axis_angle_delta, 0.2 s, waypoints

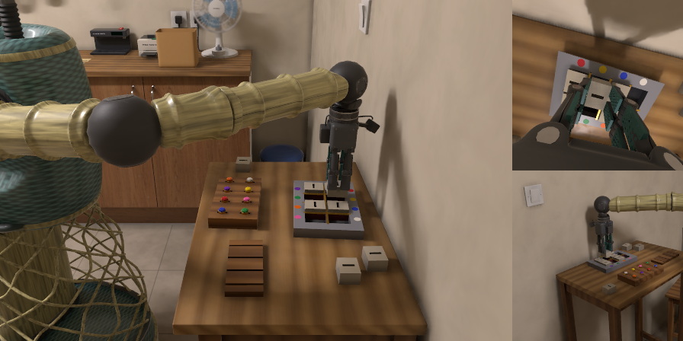R 857 86 81, 0 0 -100, 28 -96 0, 34. Camera 1008 -863 571, -32 84 -45, 94 35 0

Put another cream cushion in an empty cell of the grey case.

position: 0.0 0.1 -2.5; gripper: 3.0
